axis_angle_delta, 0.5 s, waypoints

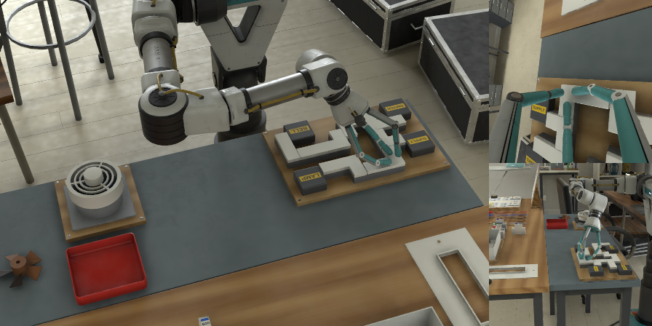R 439 240 49, 28 54 -79, -36 -70 -61, 20, tips 0 -20 200, 15 0 196, -14 1 196. Camera 1679 -414 1372, -69 17 -70, 27 96 -3

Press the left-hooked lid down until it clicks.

position: 0.1 0.0 -1.9; rotation: -0.85 0.51 -0.12 1.3; gripper: 5.4; thumb: 0.0 0.0 0.0; index: 1.3 2.8 0.8; middle: -1.4 2.9 0.8
